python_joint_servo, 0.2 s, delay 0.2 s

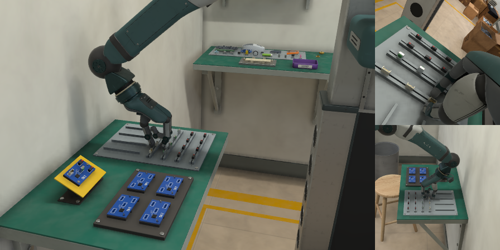R joints 85 87 42 87 -169, 84 -530 15, -11 -3 -99, 7 100 -4, 4, tips 15 33 124, 16 61 125, 6 44 74. Torso joints 755. Base. Camera 845 -250 427, -88 -23 -41, -25 97 0
arm.servo_j([1.486, 1.516, 0.729, 1.516, -2.950])
arm.gripper.move(0.004)
arm.move_thumb(0.015, 0.033, 0.124)
arm.move_index(0.016, 0.061, 0.125)
arm.move_middle(0.006, 0.044, 0.074)
torso.move(0.755)
base.move(0.000, 0.000, 0.000)

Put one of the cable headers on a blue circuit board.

arm.servo_j([1.487, 1.551, 0.652, 1.594, -2.952])
arm.move_index(0.015, 0.061, 0.125)
